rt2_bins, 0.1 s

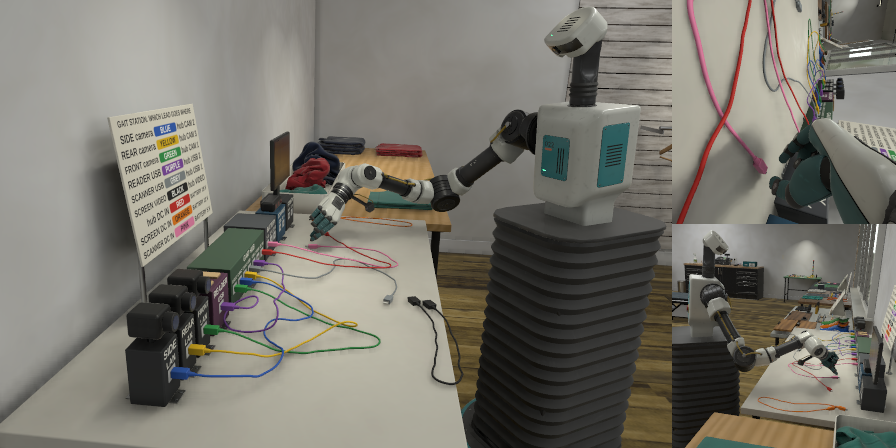R 586 -415 840, 62 -25 -75, 37 93 0, 10, tips 15 29 124, 15 65 125, 6 43 74, -10 41 65, -21 40 59. Base. Camera 1161 979 1325, -40 -87 -28, -91 41 2

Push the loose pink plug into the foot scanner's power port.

0 127 129 125 128 128 132 229 128 128 128 128 128 128 128 128 128 128 128 128 128 128 128 128 128 128
